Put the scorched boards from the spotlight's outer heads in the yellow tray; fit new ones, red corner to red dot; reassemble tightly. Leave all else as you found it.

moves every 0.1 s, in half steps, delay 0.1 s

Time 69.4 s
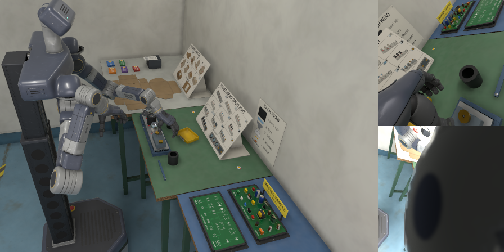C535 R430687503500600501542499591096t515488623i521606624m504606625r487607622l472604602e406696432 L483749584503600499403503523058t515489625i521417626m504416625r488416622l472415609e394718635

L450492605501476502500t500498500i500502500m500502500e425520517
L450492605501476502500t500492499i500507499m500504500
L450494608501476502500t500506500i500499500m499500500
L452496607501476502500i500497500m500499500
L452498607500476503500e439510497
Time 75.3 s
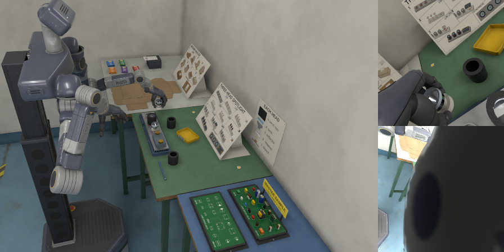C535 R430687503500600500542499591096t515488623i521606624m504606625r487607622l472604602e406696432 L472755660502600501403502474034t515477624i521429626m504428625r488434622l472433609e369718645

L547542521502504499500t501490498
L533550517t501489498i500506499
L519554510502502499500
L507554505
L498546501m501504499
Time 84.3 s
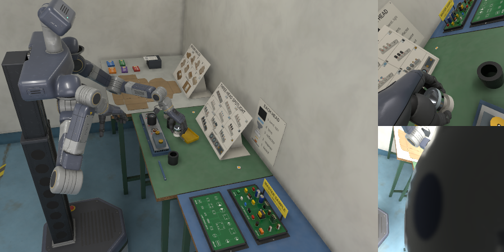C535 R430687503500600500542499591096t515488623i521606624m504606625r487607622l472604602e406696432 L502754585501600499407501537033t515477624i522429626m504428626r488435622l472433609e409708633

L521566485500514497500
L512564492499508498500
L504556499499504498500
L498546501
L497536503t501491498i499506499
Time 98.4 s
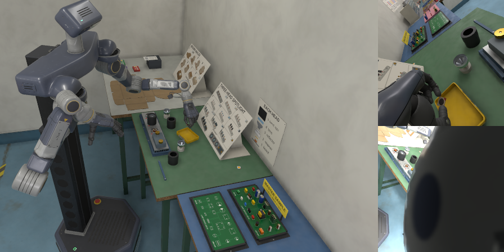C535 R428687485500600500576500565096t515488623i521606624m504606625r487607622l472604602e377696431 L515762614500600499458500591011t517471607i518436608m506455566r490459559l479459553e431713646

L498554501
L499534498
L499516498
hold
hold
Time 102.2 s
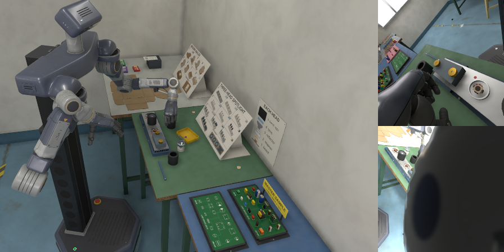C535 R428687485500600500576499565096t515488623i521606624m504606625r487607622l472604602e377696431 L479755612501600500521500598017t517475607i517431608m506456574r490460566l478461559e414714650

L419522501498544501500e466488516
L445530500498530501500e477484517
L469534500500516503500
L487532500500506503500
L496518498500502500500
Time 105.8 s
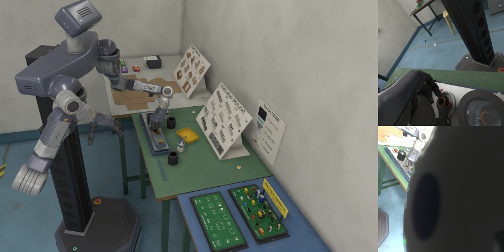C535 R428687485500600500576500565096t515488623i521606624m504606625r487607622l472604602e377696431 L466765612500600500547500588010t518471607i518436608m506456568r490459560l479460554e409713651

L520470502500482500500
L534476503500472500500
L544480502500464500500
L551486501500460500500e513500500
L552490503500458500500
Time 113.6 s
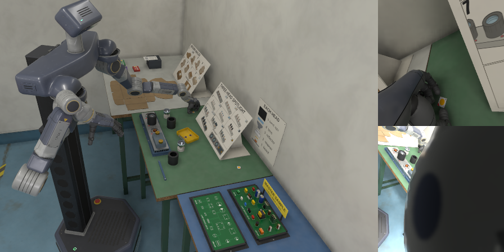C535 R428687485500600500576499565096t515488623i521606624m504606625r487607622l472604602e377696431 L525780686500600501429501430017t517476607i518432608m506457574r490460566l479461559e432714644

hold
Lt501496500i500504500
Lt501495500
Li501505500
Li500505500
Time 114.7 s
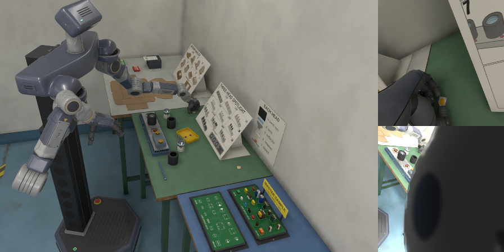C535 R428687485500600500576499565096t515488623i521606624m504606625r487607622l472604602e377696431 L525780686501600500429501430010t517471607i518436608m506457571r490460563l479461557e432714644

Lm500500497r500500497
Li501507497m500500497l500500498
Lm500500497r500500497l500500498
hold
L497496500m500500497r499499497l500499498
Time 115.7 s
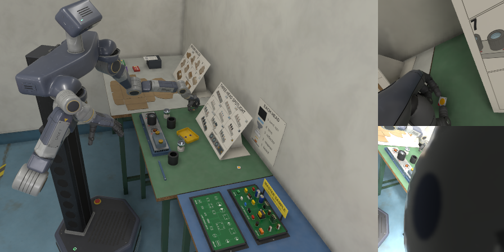C535 R428687485500600500576500565096t515488623i521606624m504606625r487607622l472604602e377696431 L524773686501600500430500428010t518471607i518436608m506456563r490458557l478459552e430714646

L444452527500476500500
L423460536500466500500t500497498i501505498
L411472544498460501500t500496498
L408482547498458501500i501506498m500499499r500499499l500499499e461512494
L414490544500460500500t500495498i501507497m500499498r500499498e465510493
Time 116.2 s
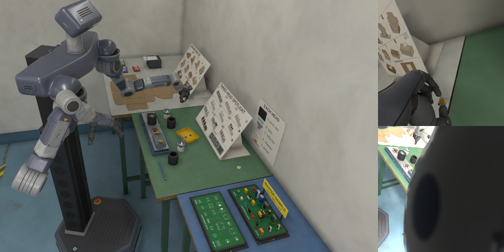C535 R428687485500600500576499565096t515488623i521606624m504606625r487607622l472604602e377696431 L504763697501600500457500410010t518471607i518436608m506456565r490458558l478459552e418718645

L423498539500464500500t499494497e474510491
L442502528500474503500
L463506518500484503500t499495498m500500499l501500499
L479504510500492500500t500496498i501506497
L491500502500496500500t500498499i501504498m500500501l501500500
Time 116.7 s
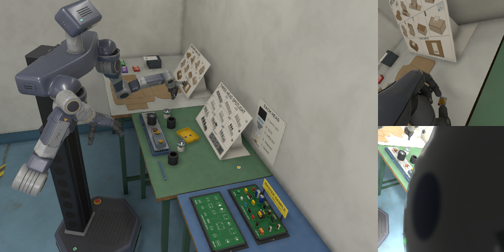C535 R428687485500600500576500565096t515488623i521606624m504606625r487607622l472604602e377696431 L490764704500600500477500403011t517471607i518436608m506455563r490457556l478458551e413720643

Lm500500502r500501501l500501502
Lm500501503r500501502
Lr500501502
B503496500
B507488500
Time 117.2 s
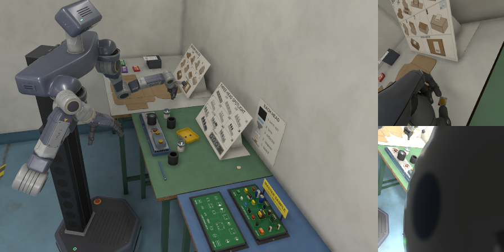C535 R428687485501600500576500565096t515488623i521606624m504606625r487607622l472604602e377696430 L490764703500600500478500403010t518471607i518436608m506456566r490458558l478459553e414720642

L500498497 B512480500
B517472500
B522465499
B525459499
B528454500
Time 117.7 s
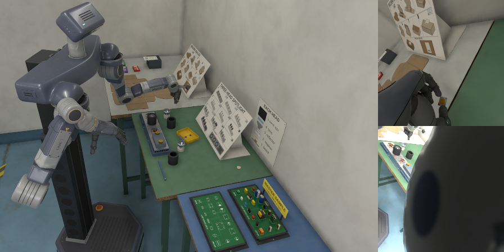C535 R436687467501600500576499565096t515488623i521606624m504606625r487607622l472604602e385696413 L499764685500600500477500403010t518471607i518436608m506456566r490458558l478459553e422720624

B531449500
B533446499
B534444499
B535443500
B535443500
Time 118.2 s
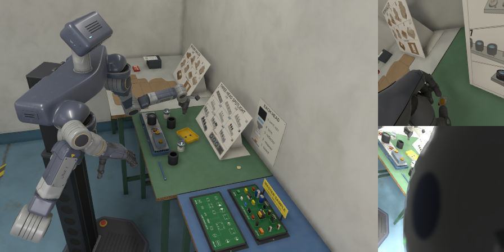C535 R451687434500600500576500565096t515488623i521606624m504606625r487607622l472604602e400696380 L514764653500600500477500403010t518471607i518436608m506456566r490458558l478459553e437720592

B534444499
B532447499
B530451500
B527456500
B524462500
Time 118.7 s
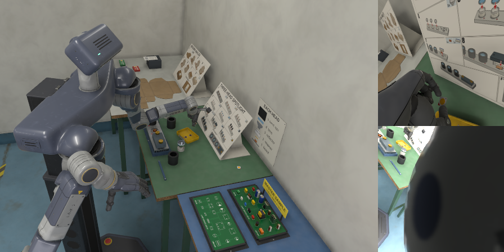C535 R465687403500600501576499565096t515488623i521606624m504606625r487607622l472604602e413696350 L528763622500600500477500403010t518471607i518436608m506456566r490458558l478459553e451720562

B519469499
B515476499
B510484500
B505492500
hold
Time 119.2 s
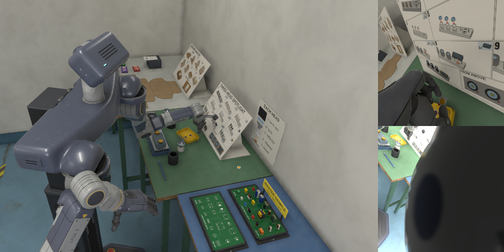C535 R470688390500600501576499564096t515488623i521606624m504606625r487607622l472604602e419696338 L534763609500600500477500403010t518471607i518436608m506456566r490458558l478459553e457720549

hold
hold
hold
hold
hold
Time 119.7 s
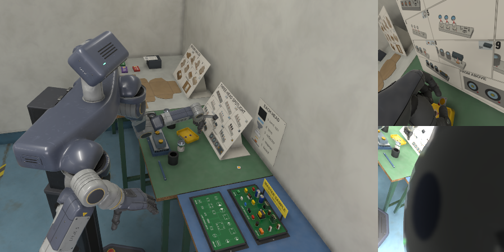C535 R470687391500600500576500565096t515488623i521606624m504606625r487607622l472604602e419696338 L534764610500600500477500403010t518471607i518436608m506456566r490458558l478459553e457720549

hold
hold
L482486507500494500500
L465474517500484500500
L445472528500474500500
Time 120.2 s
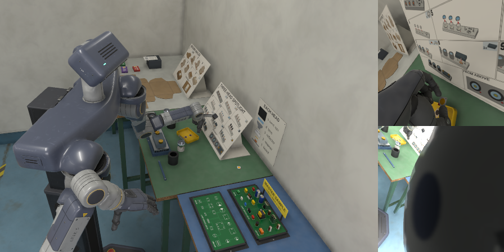C535 R470687391500600500576500564096t515488623i521606624m504606625r487607622l472604602e419696338 L531761612500600500483500402010t518471607i518436608m506456566r490458558l478459553e456720549

L426478537500468500500
L413484543500462500500
L405486549500456500500e478496505
L402490549500456500500m500500501r500500501l501500501e479492510
L401494550500456500500e485492510
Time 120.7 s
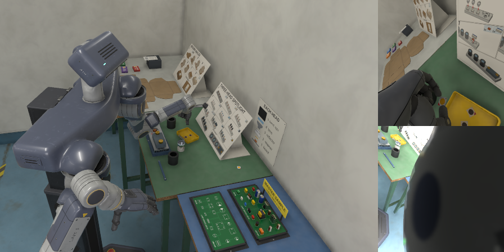C535 R470687391500600500576499565096t515488623i521606624m504606625r487607622l472604602e419696338 L507757624501600500520500402010t518471607i518436608m506456566r490458559l478459553e451720550

L404496550500456500500e489492512
L404498550498456501500e499492511
L405500549498456501500m500500499r500500499e506492510
L404502548501456502500t500497498i501505497l500500499e501486517
L404506548501456502500t500496498i501506497m500499498r500499498
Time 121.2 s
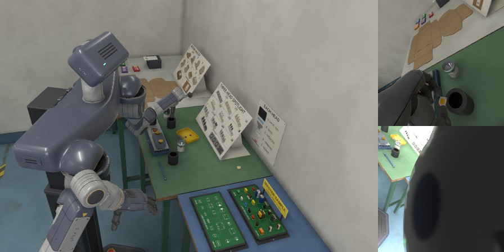C535 R470687391500600500576500564096t515488623i521606624m504606625r487607622l472604602e419696338 L481757638501600500559499419010t518471607i518436608m506456566r490458559l479459554e450717553

L405508549501458502500m500499498l500499498
L407512548501458502500m500499498r499499498
L410514545500460500500t500495497i501507497m500500498
L426518537500468500500t500494497
L447524527501476502500l500500499
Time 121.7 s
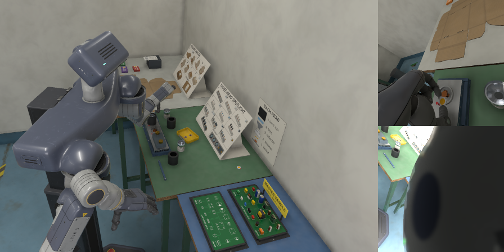C535 R470687391500600500576499564096t515488623i521606624m504606625r487607622l472604602e419696338 L456761651501600499585499447011t518471607i518436608m506455563r490457557l478458552e451707563

L470528515501486502500
L488526505501494502500
L497516500
hold
hold
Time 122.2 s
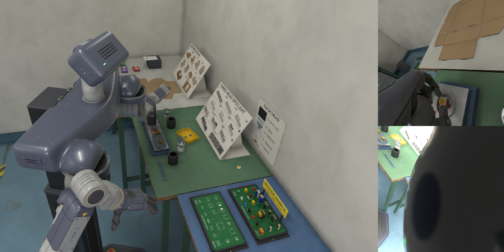C535 R470687391500600500576500564096t515488623i521606624m504606625r487607622l472604602e419696338 L452766653500600500588500453011t518471607i518436608m506455563r490457556l478458551e453704565

L497502497502506499500
L496506495502510499500
L496508493500510500500
L498508494
L497508497500504500500
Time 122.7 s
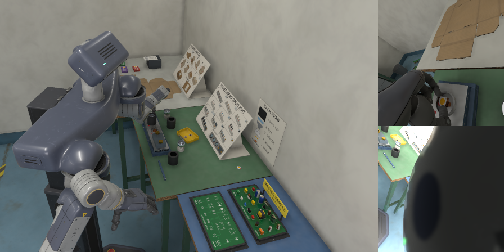C535 R470687391500600500576500564096t515488623i521606624m504606625r487607622l472604602e419696338 L452768652500600500585500447011t518471607i518436608m506455563r490457556l478458551e451707563

L499508498
hold
hold
hold
Lt500497499i500504499
Lt500499500i500501500
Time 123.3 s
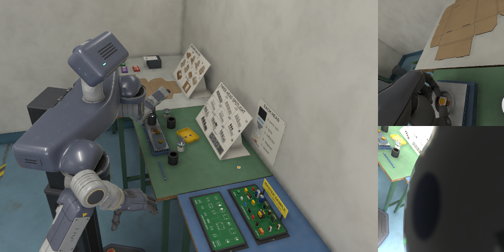C535 R470687391500600500576499564096t515488623i521606624m504606625r487607622l472604602e419696338 L452769652500600500584500446011t518471607i518436608m506455563r490457556l478458551e451707563

Lt500502500i500498500
Lt500503500i500497500
Lt500505500i500495500
Lt499503500i499496500m500501505r500500502l501501504
Lm500502507r500502506l500501503
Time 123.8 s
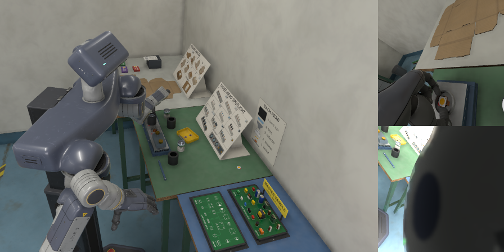C535 R470687391500600500576500564096t515488623i521606624m504606625r487607622l472604602e419696338 L452769652500600500584500446017t518476607i518432608m506456564r490457557l478459552e451707563

Lm500501507l501502503
Lm500500505r500500503l501502503
Lt500499500m500499504r500500502l501501503
Lr500500502l501501502
Lr500500502l500500502
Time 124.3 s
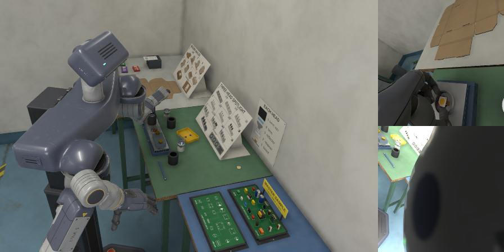C535 R470687391500600500576500564096t515488623i521606624m504606625r487607622l472604602e419696338 L452769652500600500584500446017t517475607i517431608m506456574r490459564l479462557e451707563

Lm500500501r500500502
L499494498
L499486498r500501501l500500501
L500472497l500500501
L502456496
L508438494500502500500e483500499
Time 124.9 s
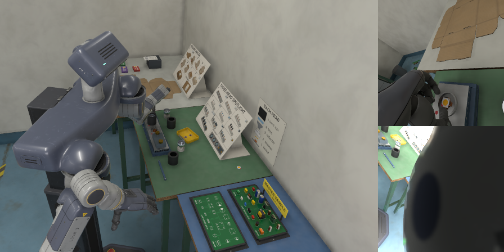C535 R470687391500600500576500564096t515488623i521606624m504606625r487607622l472604602e419696338 L452763652500600500584500446016t517475607i517431608m506456574r490460566l478461559e449708562

L514418488500506500500
L524406479500510500500e499508493
L541404468499514498500e522518486
L554410459498520501500e537522482
L563418451498524501500e534518481
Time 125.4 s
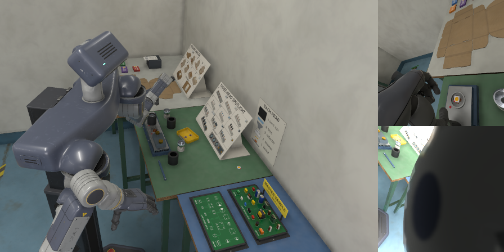C535 R470687391500600500576500564096t515488623i521606624m504606625r487607622l472604602e419696337 L461739645500600500577500437016t517475607i517431608m506456574r490460566l478461559e451711559

L571428445500526500500
L577438439500528500500
L582450436497532500500
L586458435497532500500
L589464435500534500500
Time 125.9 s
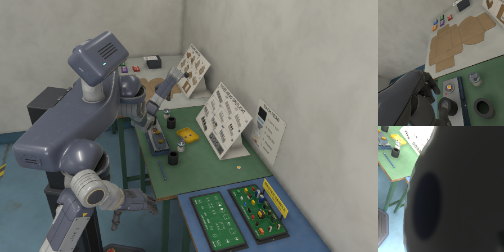C535 R470687391500600500576500565096t515488623i521606624m504606625r487607622l472604602e419696338 L483723628500600500557500418016t517475607i517431608m506456574r490460566l478461559e457715555

L590470433500534500500e520504493
L591476431497534500500e521500497
L591482431497534500500e527500495
L591486431499534498500e529502491
L589492429499534498500
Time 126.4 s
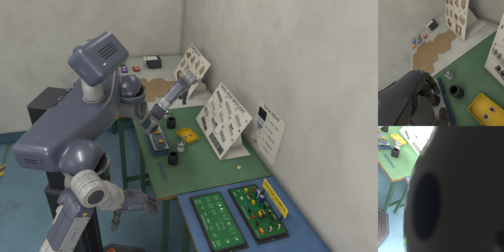C535 R470687391500600500576500564096t515488623i521606624m504606625r487607622l472604602e419696338 L508717609500600500528500404016t517475607i517431608m506456574r490460566l478461559e464716553

L591498431500534500500
L591502431500534500500
L591506431499534498500
L589510432499534498500e529498491
L588516433500534500500e528496489
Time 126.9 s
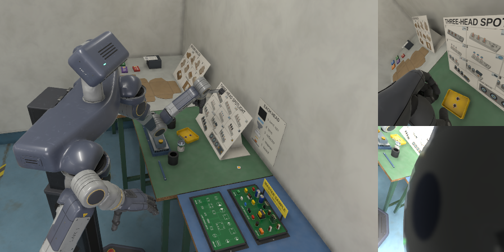C535 R470687391500600500576500565096t515488623i521606624m504606625r487607622l472604602e419696338 L534718590500600500495500400016t517475607i517431608m506456574r490460566l478461559e474716549

L588520433500532500500e530498485
L586528432499532498500e530500483
L585532433499532498500e527502482
L582540436499532498500e526500481
L582546438500532497500e523500481
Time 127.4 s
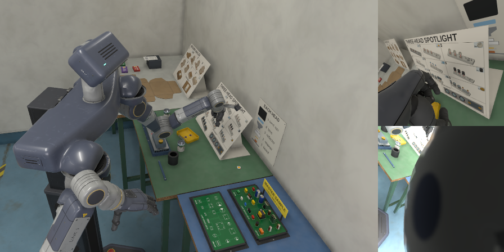C535 R470687391500600500576499564096t515488623i521606624m504606625r487607622l472604602e419696338 L559727571499600500464500407016t517475607i517431608m506456574r490460566l478461559e482715545

L578556441500530497500
L573564443499528498500
L567572449500526500500
L560582454502522499500
L550592463500518497500
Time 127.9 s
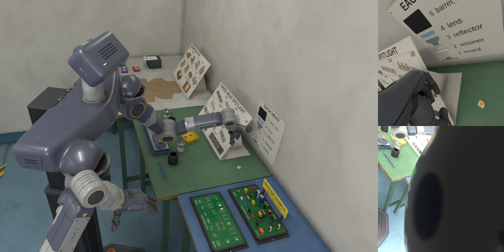C535 R470687391500600500576499564096t515488623i521606624m504606625r487607622l472604602e419696338 L579746556499600500442500419017t517475607i517431608m506456574r490460566l478461559e488716538

L538598470500516497500
L526594481500512497500e505504488
L515582490
L506564498499502498500
L502546499
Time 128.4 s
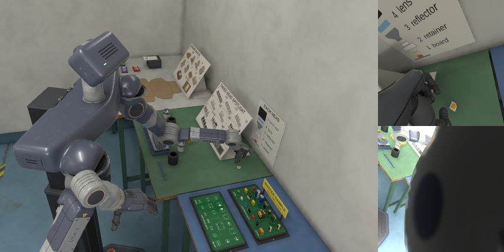C535 R470687391500600500576499564096t515488623i521606624m504606625r487607622l472604602e419696338 L586769550499600500434499425017t517475607i517431608m506456574r490460566l478461559e490717534

L500526500
L497510500
hold
hold
hold
hold
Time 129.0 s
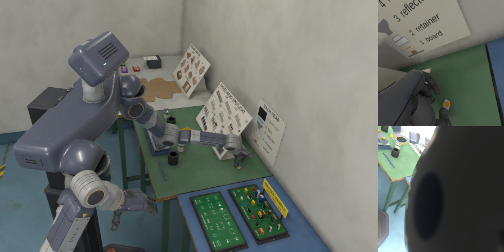C535 R470687391500600500576499564096t515488623i521606624m504606625r487607622l472604602e419696338 L586773550500600500434500425017t517475607i517431608m506456574r490460566l478461559e490717533

L498510504502514499500
L497522505502526499500
L495528507500520500500
L495526504500512500500
L498518501
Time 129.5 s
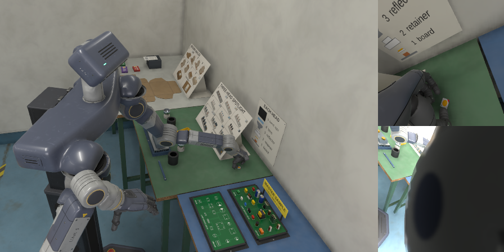C535 R470687391500600500576499564096t515488623i521606624m504606625r487607622l472604602e419696338 L586779551500600500424500435017t517475607i517431608m506456574r490460566l478461559e487718534

L497512500
hold
L497502500
Lt500496499i500504500
Li501505500
Lt501496500i501505500
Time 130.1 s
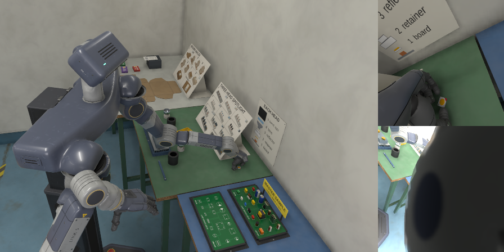C535 R470687391500600500576499564096t515488623i521606624m504606625r487607622l472604602e419696338 L586780551500600501424501436014t517473606i517433607m506456574r490460566l478461559e487718534

Li500505500
Li500501500
Lt500501499i500502499
Lt500498498i501504498m500500497r500500498l501499498
Lt500496498i501505498r500500497l501499497
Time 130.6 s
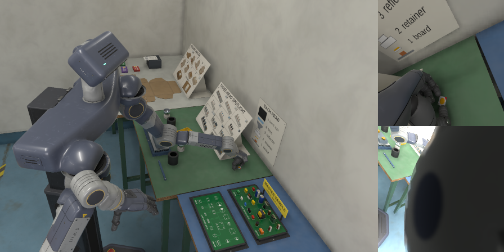C535 R470687391500600500576499564096t515488623i521606624m504606625r487607622l472604602e419696338 L586780551500600500424500436011t518472606i518436607m506456574r490460566l478461559e487718534

Lm500500497r500500497
Lt500495499i500505499m500500497r500500497l501499498
Lm500500497r500500497l501499498
Li501505499m500500497l500500498
Li500504499m500500497r500499497l500500498
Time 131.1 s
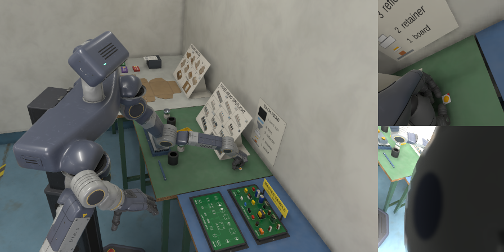C535 R470687391500600500576499564096t515488623i521606624m504606625r487607622l472604602e419696338 L586780551500600500424500436005t518468606i518440607m506456568r490460561l479460555e487718534

Lt500499500i500502500r500500498
Lt500500499i500501500m500500501r500500501l501500500
Lt500501500i500499500m500500502l500500501
Lt500503501i500498500
Lt500504500i500496500l500500501
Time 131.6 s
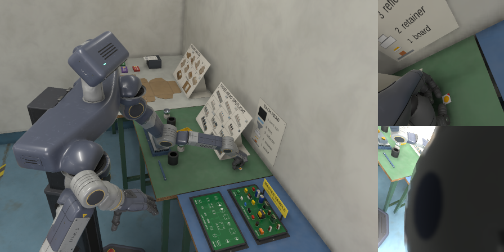C535 R470687391500600500576499564096t515488623i521606624m504606625r487607622l472604602e419696338 L586780551500600500424500436005t518468606i518440607m506456568r490460560l479460554e487718534

Lt499505500i499495500
Lt499507500i498492500m500500503r500500502l500500502
Lt499506501i498492501m500500504r500500503
Lt500505501i499494501m500500504r500499503l500500502
Li499496501m500500503r500500502l500500502
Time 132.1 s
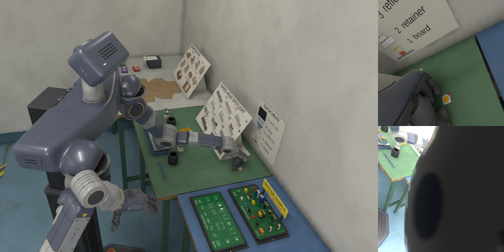C535 R470687391500600500576499564096t515488623i521606624m504606625r487607622l472604602e419696338 L586780551500600500424500436018t517476606i517430607m506456571r490460563l478460556e487718534

Lt500499500i500501500r500500502l501501503
Lt500496499i500504499m500500499r500500501l501501501
Lt500493498i501507498m500500497r500500497l501500498
Lm500500497r500500497
Lt501496499m500500497r500500497l501500497
